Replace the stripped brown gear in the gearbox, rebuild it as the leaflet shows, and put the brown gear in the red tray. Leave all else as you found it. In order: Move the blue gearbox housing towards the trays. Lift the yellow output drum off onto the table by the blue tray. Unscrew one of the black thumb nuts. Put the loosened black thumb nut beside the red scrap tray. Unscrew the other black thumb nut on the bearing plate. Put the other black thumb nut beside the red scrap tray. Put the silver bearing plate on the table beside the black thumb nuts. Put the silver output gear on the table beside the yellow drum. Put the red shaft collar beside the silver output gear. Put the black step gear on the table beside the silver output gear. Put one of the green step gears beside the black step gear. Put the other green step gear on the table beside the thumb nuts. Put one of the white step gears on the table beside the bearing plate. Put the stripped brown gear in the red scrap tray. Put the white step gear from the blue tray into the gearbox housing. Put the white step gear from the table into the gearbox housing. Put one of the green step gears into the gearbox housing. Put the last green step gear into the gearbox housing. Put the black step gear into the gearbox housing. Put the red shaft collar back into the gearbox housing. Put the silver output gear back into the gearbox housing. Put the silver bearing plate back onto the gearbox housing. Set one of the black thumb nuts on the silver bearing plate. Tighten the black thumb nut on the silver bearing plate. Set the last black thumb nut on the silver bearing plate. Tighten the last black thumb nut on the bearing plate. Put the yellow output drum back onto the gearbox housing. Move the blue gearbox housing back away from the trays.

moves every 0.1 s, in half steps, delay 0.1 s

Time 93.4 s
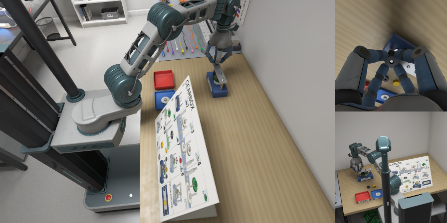C553 R553644438500600500495500400024t500478657i523500658m500521658r480500657e493574398

R500498500500388500500t500512494i481500490m500480490r517500491
R500498500500388500500i481500491
R500498500500388500500
R500498502500388500500
R498498502500388502500
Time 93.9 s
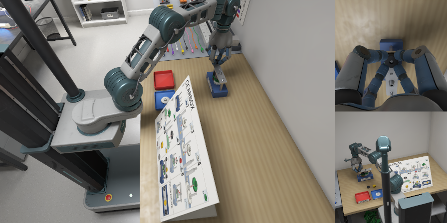C553 R553644438500600500583500444024t500479657i522500657m500521658r480500657e494575396

R498498502500388502500
R498498502500388500500e505512491
R498498502500388500500
R498498500500388500500
R498498502500388500500
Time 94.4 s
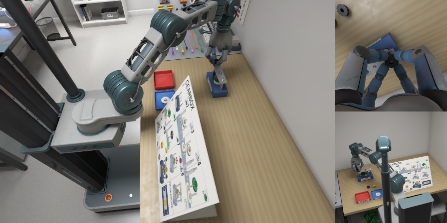C553 R553644438500600500591500541024t500479657i522500657m500521658r480500657e495577395

R496498500500388500500
R496498500498386500500
R496498500498388500500e504514500
R496498500498388502500
R496498500500388502500
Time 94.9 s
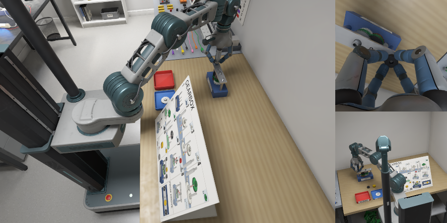C553 R554644438501600500522500598024t500479657i522500657m500521658r480500657e496579394

R496498500500388500500
R496498500500388500500
R496498498500388500500
R496498498500388500500e502506498
R496498498500388500500e500506500
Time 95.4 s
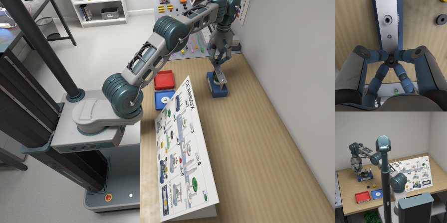C553 R553643438500600500428500570024t500478657i522500657m500521658r480500657e497582393

R498498498498388500500e498506502
R498498498500412500500t500506498i491500496m500490496r509500496
R498498498500456500500t500501500i499500500m500501500r499500500
Rt500498500i502500500m500502500r498500500
Rt500496500i504500500m500504500r496500500
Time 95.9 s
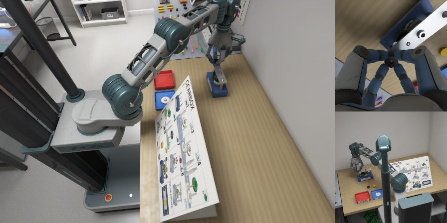C553 R553643438500600500401500486025t500477657i523500658m500522658r479500657e497583393

Rt500497499
hold
Rm500503500r498500500
Rr498500500
R500500500500524500500t500500501
